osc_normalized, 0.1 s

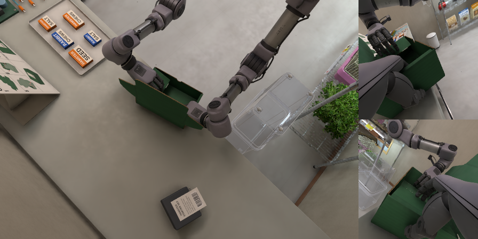R 550 -42 915, -7 30 -95, -16 94 31, 68, tips 15 5 124, 24 88 126, 5 88 126, -14 88 122, -37 88 109. L 514 160 868, -14 -10 -98, 0 99 -11, 3, tips 17 -39 122, 21 -58 125, 5 -56 124, -11 -53 121, -30 -59 109. Base. Camera 938 244 1961, -31 -9 -95, -63 77 13

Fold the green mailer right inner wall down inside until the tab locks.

[0.001, 0.002, -0.002, -0.009, 0.000, 0.000, -0.41, 0.000, 0.000, 0.000, 0.000, 0.000, 0.000, 0.000, 0.000, 0.000, 0.000, 0.000, 0.000, 0.000, 0.000, 0.000, 0.000, 0.000, 0.000, 0.000, 0.000, 0.000, 1.00, 0.000, 0.000, 0.000, 0.000, 0.000, 0.000, 0.000, 0.000, 0.000, 0.000, 0.000, 0.000, 0.000, 0.000, 0.000, 0.000, 0.000, 0.000]
